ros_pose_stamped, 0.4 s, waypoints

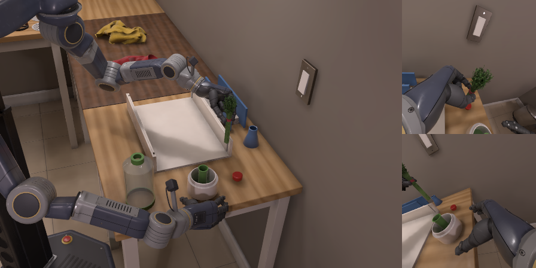R 603 82 65, -35 79 -50, 92 40 0, 96, tips 15 -12 123, 21 106 124, 4 106 125, -13 107 122, -28 104 102. L 588 307 211, 59 -57 -57, -70 -71 0, 5, tips 15 -32 124, 16 -60 126, 7 -44 65, -10 -42 58, -22 -41 52. Base. Camera 887 -700 939, -29 74 -61, 92 39 4
right_pose: {position: {x: 0.6029, y: 0.0821, z: 0.0652}, orientation: {x: -0.475, y: -0.725, z: -0.272, w: 0.418}}
right_gripper: {position: 0.0960}
right_thumb: {thumb_x: 0.0150, thumb_y: -0.0121, thumb_z: 0.1231}
right_index: {index_x: 0.0211, index_y: 0.1057, index_z: 0.1242}
right_middle: {middle_x: 0.0040, middle_y: 0.1063, middle_z: 0.1253}
right_ring: {ring_x: -0.0125, ring_y: 0.1067, ring_z: 0.1216}
right_little: {little_x: -0.0281, little_y: 0.1044, little_z: 0.1022}
left_pose: {position: {x: 0.5885, y: 0.3066, z: 0.2113}, orientation: {x: 0.820, y: -0.337, z: 0.429, w: 0.174}}
left_gripper: {position: 0.0046}
left_thumb: {thumb_x: 0.0148, thumb_y: -0.0322, thumb_z: 0.1245}
left_index: {index_x: 0.0156, index_y: -0.0595, index_z: 0.1259}
left_middle: {middle_x: 0.0068, middle_y: -0.0442, middle_z: 0.0649}
left_ring: {ring_x: -0.0103, ring_y: -0.0417, ring_z: 0.0576}
left_little: {little_x: -0.0215, little_y: -0.0412, little_z: 0.0521}
base: {forward: 0.0000, left: 0.0000, turn_left: 0.000}

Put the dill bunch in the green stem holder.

right_pose: {position: {x: 0.6030, y: 0.0820, z: 0.0652}, orientation: {x: -0.475, y: -0.725, z: -0.272, w: 0.418}}
left_pose: {position: {x: 0.5716, y: 0.2291, z: 0.2104}, orientation: {x: 0.725, y: -0.512, z: 0.378, w: 0.265}}
left_gripper: {position: 0.0000}
left_thumb: {thumb_x: 0.0158, thumb_y: -0.0406, thumb_z: 0.1224}
left_index: {index_x: 0.0168, index_y: -0.0514, index_z: 0.1236}
left_middle: {middle_x: 0.0067, middle_y: -0.0441, middle_z: 0.0647}
left_ring: {ring_x: -0.0096, ring_y: -0.0411, ring_z: 0.0581}
left_little: {little_x: -0.0209, little_y: -0.0410, little_z: 0.0523}
base: {forward: 0.0000, left: 0.0001, turn_left: 0.000}
